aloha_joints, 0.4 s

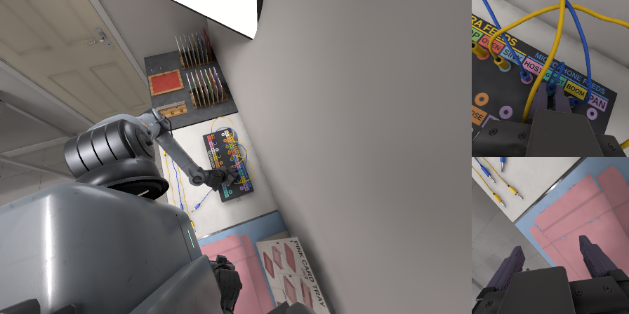R joints -48 14 -32 132 -20 -90 -1, 39 -54 228, -22 17 -96, 78 -57 -28, 94. L joints 1 50 -79 97 41 -42 66, 298 293 84, 61 11 -78, 20 -98 2, 15. Torso joints 707. Head 64 68. Camera 185 51 994, 16 34 -93, 90 -44 0
[0.022, 0.881, -1.385, 1.699, 0.711, -0.733, 1.145, 0.16, -0.838, 0.244, -0.564, 2.300, -0.354, -1.566, -0.018, 1.00, 0.707, 1.117, 1.187]

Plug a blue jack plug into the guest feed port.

[0.042, 0.854, -1.404, 1.634, 0.674, -0.708, 1.198, 0.00, -0.842, 0.244, -0.561, 2.306, -0.354, -1.570, -0.021, 1.00, 0.705, 1.116, 1.187]
